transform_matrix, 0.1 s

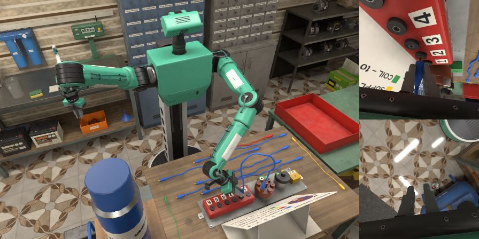R -38 -618 239, 1 0 -100, 50 87 1, 17. L 704 48 99, 36 60 -71, -86 51 0, 15. Base. Camera 1209 -430 1128, -72 26 -65, 36 93 -3
right matrix: -0.866 0.500 0.005 -0.038 0.500 0.866 0.003 -0.618 -0.003 0.005 -1.000 0.239; gripper: 0.017
left matrix: -0.364 -0.859 0.360 0.704 -0.611 0.511 0.605 0.048 -0.704 0.000 -0.711 0.099; gripper: 0.015
base: 0.000 0.000 0.000

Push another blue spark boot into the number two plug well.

right matrix: -0.866 0.501 0.006 -0.038 0.501 0.866 0.003 -0.618 -0.003 0.005 -1.000 0.239
left matrix: -0.366 -0.859 0.357 0.703 -0.612 0.512 0.603 0.049 -0.701 0.002 -0.713 0.092; gripper: 0.000
